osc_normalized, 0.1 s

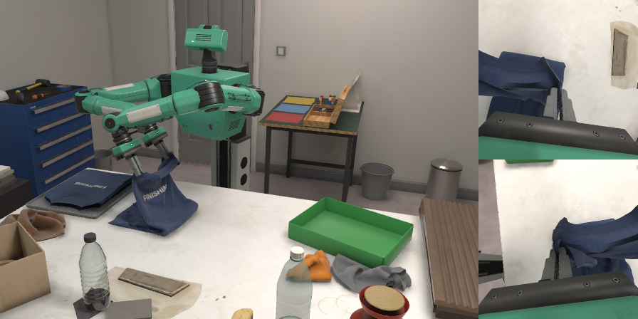R 432 64 1037, -11 57 -82, 98 18 -1, 4. L 629 102 1039, -8 45 -89, 98 18 1, 6. Base. Camera 1718 1290 1687, -78 -52 -35, -56 83 2

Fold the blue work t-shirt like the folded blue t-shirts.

[0.009, -0.054, -0.067, 0.034, 0.004, 0.000, 0.99, 0.006, -0.055, -0.067, 0.029, -0.003, -0.012, 0.87, 0.000, 0.000, 0.000]
